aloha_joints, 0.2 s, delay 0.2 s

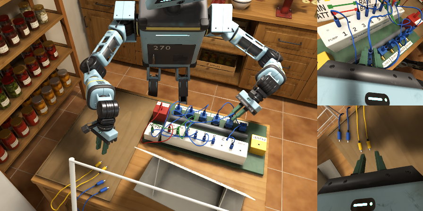R joints 101 27 -65 58 -129 91 66, 702 -313 91, 26 -22 -94, -66 -75 0, 28. L joints 64 59 -32 102 -81 65 -39, 543 271 122, 33 -69 -64, -90 -44 1, 13. Torso joints 420. Base. Camera 1311 -75 1023, -68 0 -73, 0 100 1
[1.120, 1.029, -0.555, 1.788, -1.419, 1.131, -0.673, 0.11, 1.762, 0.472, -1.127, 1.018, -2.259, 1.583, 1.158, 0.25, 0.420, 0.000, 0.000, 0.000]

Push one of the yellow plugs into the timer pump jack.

[1.055, 1.067, -0.539, 1.822, -1.403, 1.091, -0.696, 0.00, 1.715, 0.418, -1.147, 0.847, -2.279, 1.438, 1.088, 0.25, 0.420, 0.000, 0.000, 0.000]
